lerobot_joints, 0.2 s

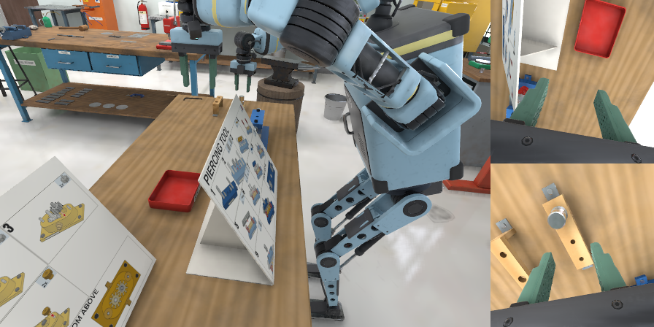R joints 111 59 -86 96 -91 91 -42, 518 -362 958, 0 0 -100, -98 20 0, 45. L joints 147 31 -110 75 -62 96 -49, 560 220 1161, -1 0 -100, 100 1 -1, 57. Torso joints 433. Base. Camera 372 885 1380, 7 -83 -56, -99 -12 5
{"right_j1.pos": 110.8, "right_j2.pos": 58.8, "right_j3.pos": -86.1, "right_j4.pos": 95.6, "right_j5.pos": -91.4, "right_j6.pos": 91.5, "right_j7.pos": -41.9, "right_grip.pos": 41, "left_j1.pos": 146.9, "left_j2.pos": 30.7, "left_j3.pos": -109.7, "left_j4.pos": 74.6, "left_j5.pos": -62.1, "left_j6.pos": 96.3, "left_j7.pos": -49.2, "left_grip.pos": 52, "t1.pos": 432.5, "forward.pos": 0.0, "left.pos": 0.0, "turn_left.pos": 0.0}

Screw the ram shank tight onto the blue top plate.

{"right_j1.pos": 110.3, "right_j2.pos": 59.3, "right_j3.pos": -85.9, "right_j4.pos": 92.9, "right_j5.pos": -91.7, "right_j6.pos": 91.2, "right_j7.pos": -55.6, "right_grip.pos": 41, "left_j1.pos": 147.0, "left_j2.pos": 30.7, "left_j3.pos": -109.7, "left_j4.pos": 74.7, "left_j5.pos": -62.1, "left_j6.pos": 96.3, "left_j7.pos": -49.2, "left_grip.pos": 52, "t1.pos": 432.5, "forward.pos": 0.0, "left.pos": -0.1, "turn_left.pos": 0.0}
